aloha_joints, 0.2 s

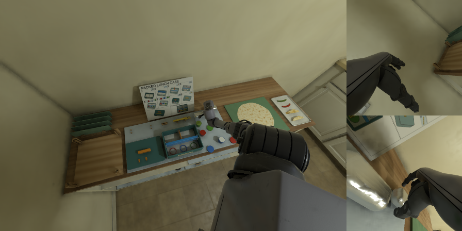R joints -15 36 46 -36 -34 86, 198 -742 47, -30 -42 -86, 61 -78 17, 42, tips 15 8 125, 24 85 126, 5 44 74, -11 40 66, -27 37 60. L joints -32 7 139 153 41 -159, 386 238 296, 52 30 -80, -83 -7 -56, 96, tips 15 12 123, 26 -105 124, 5 -106 125, -16 -106 122, -40 -102 103. Torso joints 795. Base. Camera 191 -60 953, 23 -45 -86, -89 -46 0
[-0.551, 0.128, 2.419, 2.662, 0.717, -2.769, 1.00, 0.015, 0.012, 0.123, 0.026, -0.105, 0.124, 0.005, -0.106, 0.125, -0.016, -0.106, 0.122, -0.040, -0.102, 0.103, -0.260, 0.624, 0.802, -0.637, -0.601, 1.499, 0.44, 0.015, 0.008, 0.125, 0.024, 0.085, 0.126, 0.005, 0.044, 0.074, -0.011, 0.040, 0.066, -0.027, 0.037, 0.060, 0.795, 0.000, 0.000, 0.000]

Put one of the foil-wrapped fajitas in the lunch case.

[-0.550, 0.129, 2.419, 2.663, 0.717, -2.769, 1.00, 0.015, 0.012, 0.123, 0.026, -0.105, 0.124, 0.005, -0.106, 0.125, -0.016, -0.106, 0.122, -0.040, -0.102, 0.103, -0.245, 0.618, 0.771, -0.662, -0.583, 1.518, 0.38, 0.015, 0.012, 0.125, 0.023, 0.081, 0.126, 0.005, 0.044, 0.074, -0.011, 0.040, 0.067, -0.027, 0.037, 0.060, 0.795, 0.000, 0.000, 0.000]
